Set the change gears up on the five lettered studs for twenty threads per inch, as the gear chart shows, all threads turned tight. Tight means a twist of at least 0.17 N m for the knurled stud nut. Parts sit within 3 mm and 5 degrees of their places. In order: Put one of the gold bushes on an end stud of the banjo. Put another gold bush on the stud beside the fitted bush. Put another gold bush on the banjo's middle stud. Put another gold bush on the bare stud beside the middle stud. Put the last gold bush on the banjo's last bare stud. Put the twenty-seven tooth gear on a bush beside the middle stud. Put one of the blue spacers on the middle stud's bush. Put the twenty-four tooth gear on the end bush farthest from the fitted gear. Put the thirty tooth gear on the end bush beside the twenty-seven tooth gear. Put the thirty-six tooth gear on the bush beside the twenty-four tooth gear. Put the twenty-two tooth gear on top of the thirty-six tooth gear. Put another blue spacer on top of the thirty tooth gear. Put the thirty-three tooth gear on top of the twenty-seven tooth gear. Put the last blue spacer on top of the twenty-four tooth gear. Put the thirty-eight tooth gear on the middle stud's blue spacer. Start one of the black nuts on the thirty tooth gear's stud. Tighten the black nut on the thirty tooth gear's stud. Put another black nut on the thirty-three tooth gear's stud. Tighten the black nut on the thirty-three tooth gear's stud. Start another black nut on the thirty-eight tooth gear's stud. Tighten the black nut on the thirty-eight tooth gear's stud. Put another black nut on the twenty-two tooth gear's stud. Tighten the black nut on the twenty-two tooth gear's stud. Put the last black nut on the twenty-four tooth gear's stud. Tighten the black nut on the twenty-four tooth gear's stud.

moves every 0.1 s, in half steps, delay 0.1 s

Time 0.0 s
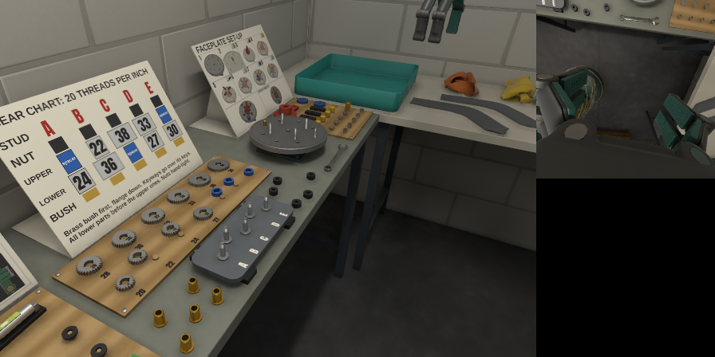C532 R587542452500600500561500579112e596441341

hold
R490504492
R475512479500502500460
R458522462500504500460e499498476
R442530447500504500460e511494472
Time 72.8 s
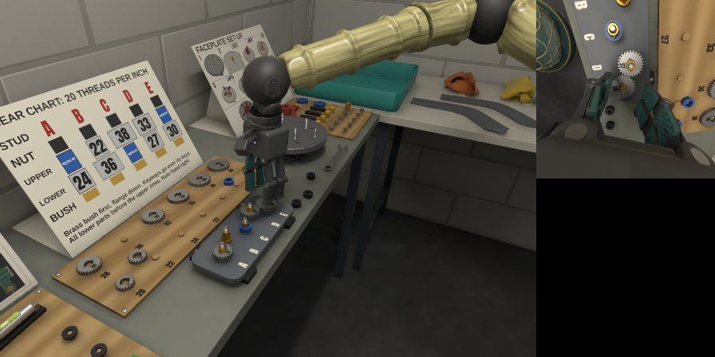C532 R497610414499600499437500578049e610529450

R433468559500492500500e457500484
R427486567500488500500e447508482
R423494567502486500500e441514479
R423502569502486500500e437522477
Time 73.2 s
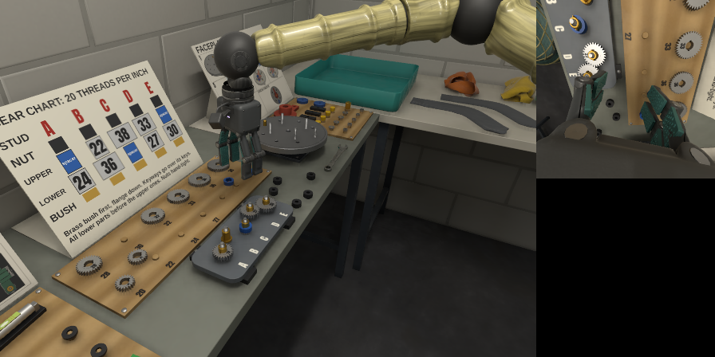C532 R482603428500600498432501573067e602529447

R423510569502486502500e435528475
R427520565502486502500e433528471
R433534561502484502500e433536471
R446544548502486502500
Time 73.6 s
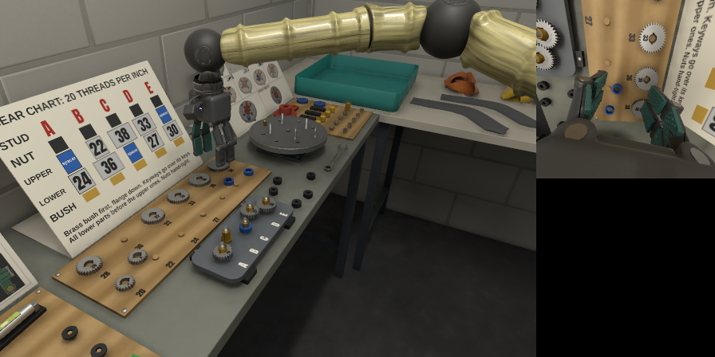C532 R466606442500600498424501565067e587535441

R465552530504490502500
R481548515504494502500
R494536506
R500522502502498500500
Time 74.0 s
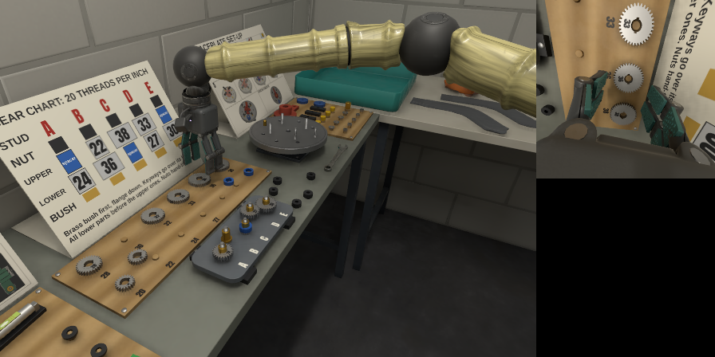C532 R459617449499600499420500560067e577543436

R500510498
hold
hold
R500498500
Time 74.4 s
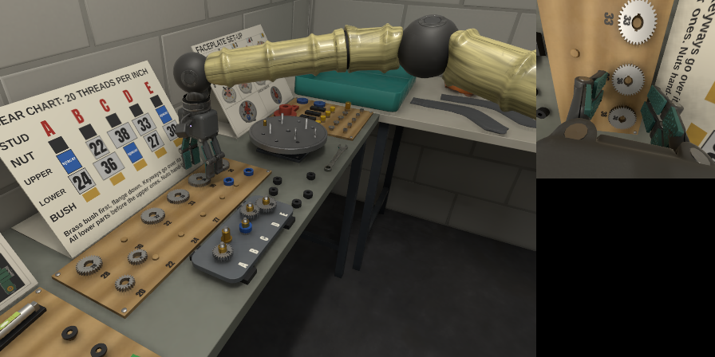C532 R459619448500600499419500559067e577543436

hold
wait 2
R500508500
R500516502e502516502
R500520500
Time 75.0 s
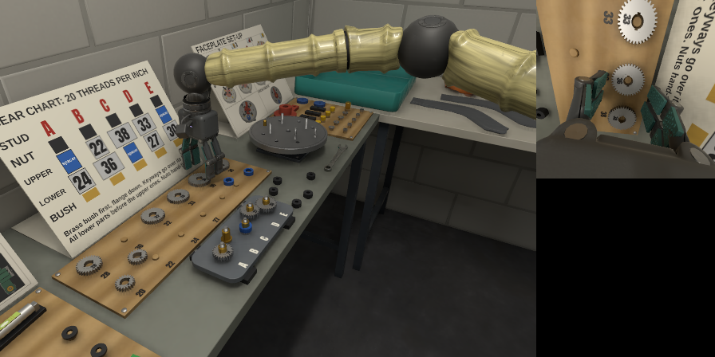C532 R459620449500600500419500559067e577545436

R502518500
R502514498
R500508498
R498504500
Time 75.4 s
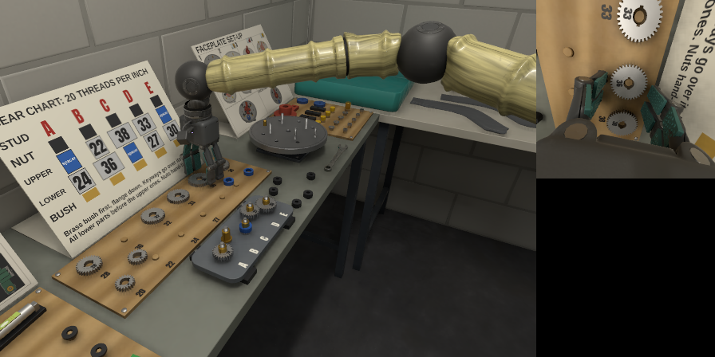C532 R459623449500600500419500559067e577546436

hold
R500500498
R500498498500500500460
R500498500500500500460
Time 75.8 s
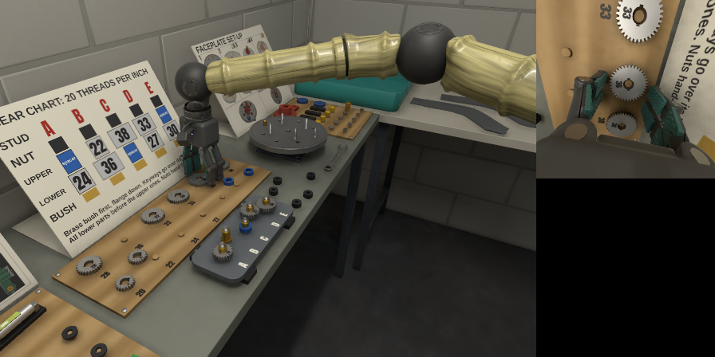C532 R459624449500600500419500559067e577546436

R500500500500500500460
R500500498500500500490
R500500498500500500490
R500500500500500500490
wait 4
R500480498
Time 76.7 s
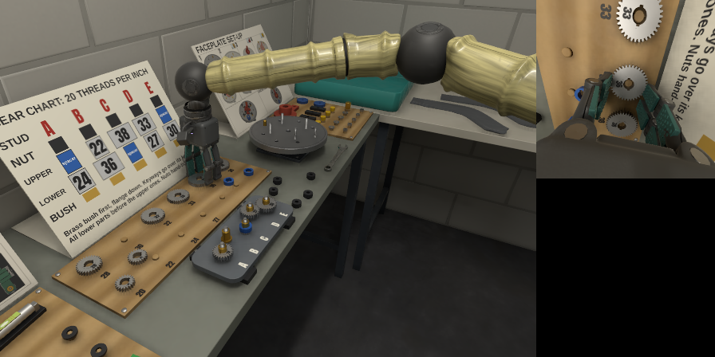C532 R459624449500600499419500559051e577546436

R502458494
R507434480e516468505
R514424463e520460507
R523432443500502500500e530458511
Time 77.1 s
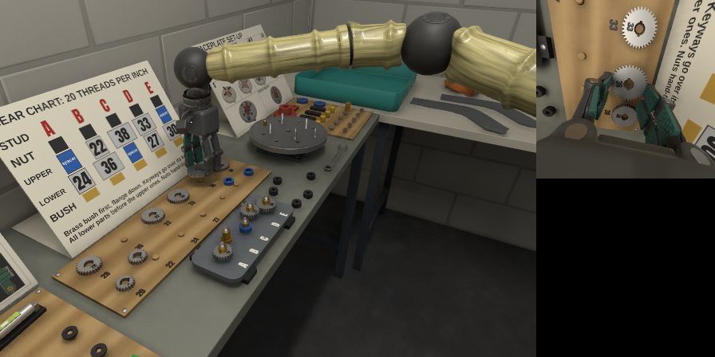C532 R460613446499600500419500559051e579542437

R529446425498504500500
R534464413498504500500
R536476408498504498500e526474509
R536490404498506498500e520482507
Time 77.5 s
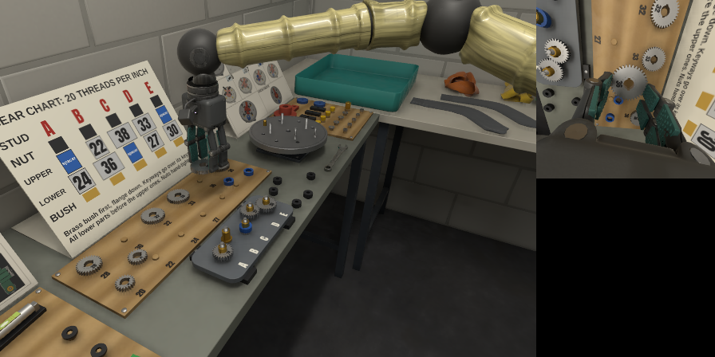C532 R467603429499600500421499561051e586532439

R536496406498506498500e516484505
R536498406498504498500e514484503
R534498405498504500500e506480498
R534504407500504500500e504484498
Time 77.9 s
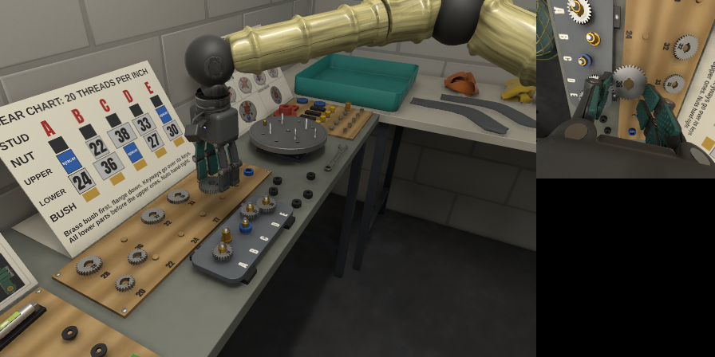C532 R476602406499600500424499565051e590527440

R534510413500504498500e500492498
R525518429498504498500e496500498
R518526449
R511528470498502500500
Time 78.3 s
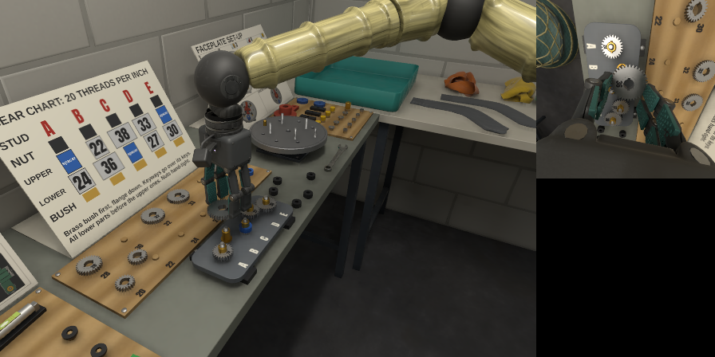C532 R481605391500600500425500566051e590526440

R505522488
R500512498
hold
hold
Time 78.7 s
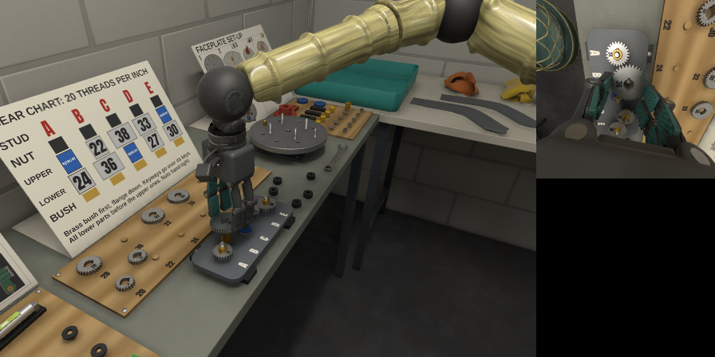C532 R482609389499600499426500567051e589527440

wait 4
R502504500
R502510500500498500500
R500518500
R500522498e496516502
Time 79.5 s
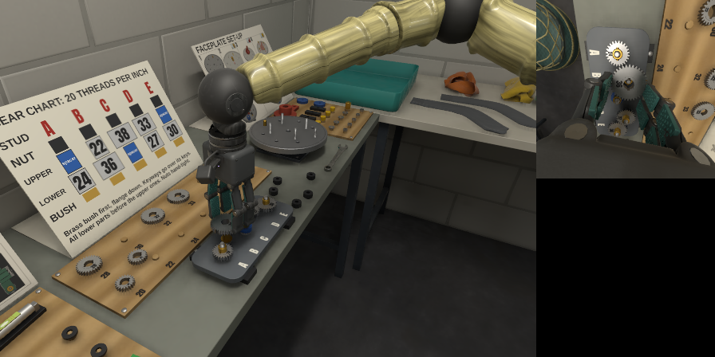C532 R483611389500600499425500566051e589528440

R500526498e496518502
R500526500e496516502
R500518500
R500510500
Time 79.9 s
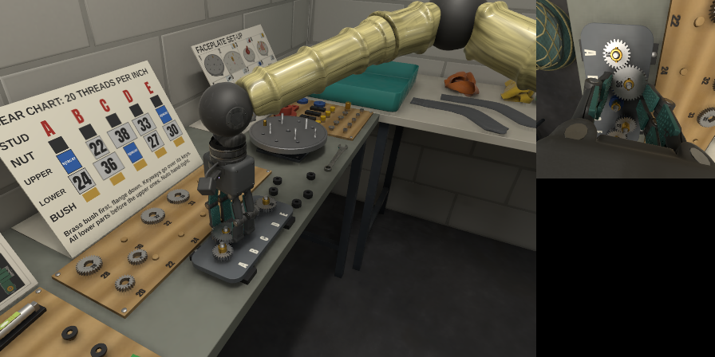C532 R483616389500600499425500566051e588531440

R500506500
hold
hold
R500500498500500500510
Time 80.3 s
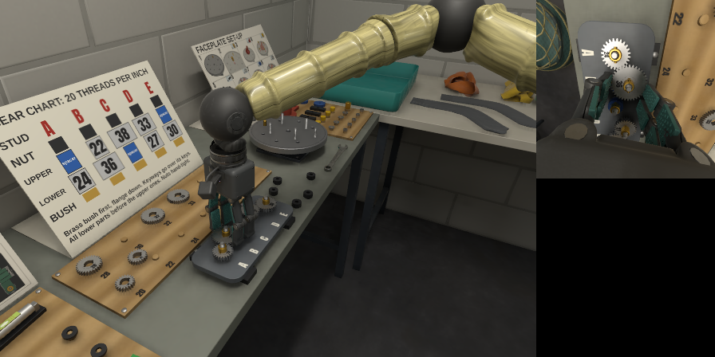C532 R483618389499600499425500566051e588532440

R500500498500500500509
hold
R500500500
R500488500
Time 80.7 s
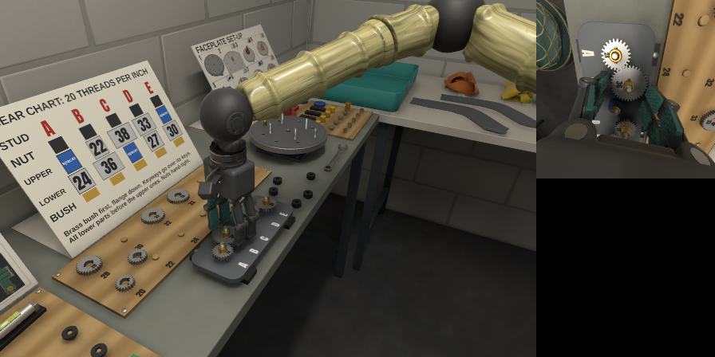C532 R483618389499600499425500566060e588532440

R500468500
R484450495500498500500e492478490
R457440486e469480477
R429448479500498500486e446488463
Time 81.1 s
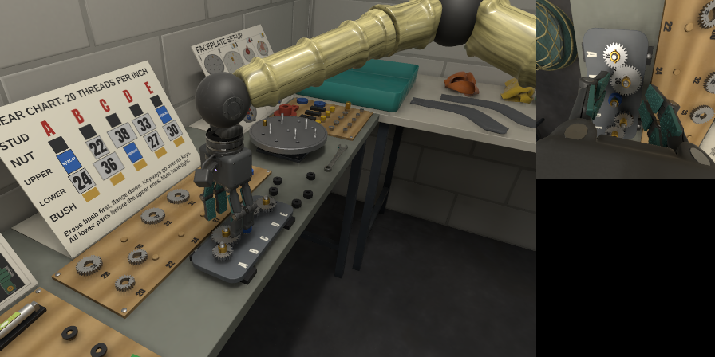C532 R480610388499600499425500566060e587528440

R409470474e424494449
R399490471502498500500e413508440
R395498471502496500500e413516436
R399512471e415524434
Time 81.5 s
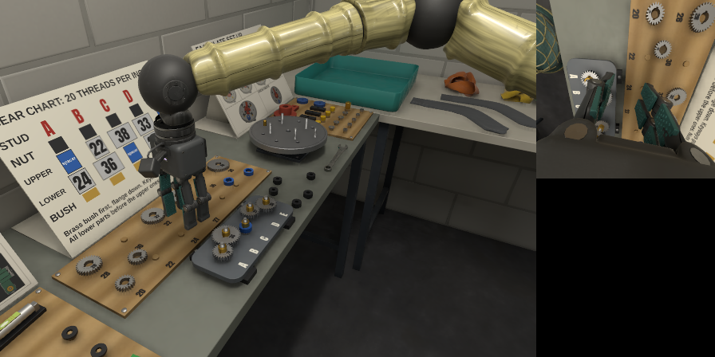C532 R460604383500600499423501564046e572528429

R405526472500498502500e419532434
R421542478e434538445
R447552486502498502500e456538462
R472550493
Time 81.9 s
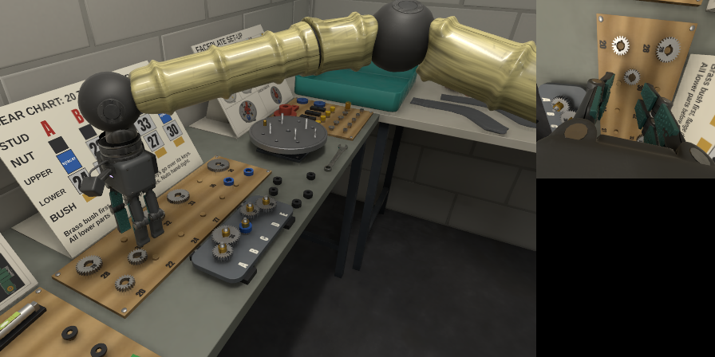C532 R441611377501600499422501563046e555534415

R490538498
R498524500
hold
hold
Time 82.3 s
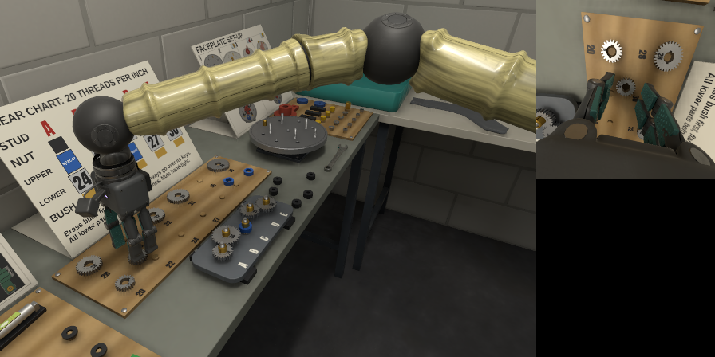C532 R438618377500600499422501563046e551539412

hold
hold
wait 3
R500508502500498500500
R502518502
